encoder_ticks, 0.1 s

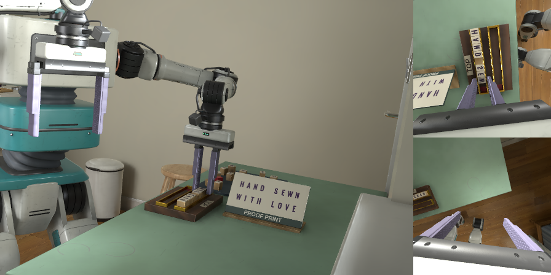R joints 110 37 -91 105 -71 96 -111, 417 -141 227, 0 0 -100, 0 -100 0, 128. L joints 70 66 -77 119 -99 89 -12, 384 289 45, 0 0 -100, -90 -43 0, 30. Torso joints 301. Base. Camera 1331 -632 418, -71 68 -17, 68 73 11
3304,2469,1011,3244,1238,3145,786,128,2841,2798,1177,3406,917,3066,1914,30,301,0,0,2048

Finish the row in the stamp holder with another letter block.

3305,2469,1011,3245,1238,3145,786,128,2846,2799,1181,3408,924,3072,1914,36,301,0,0,2048
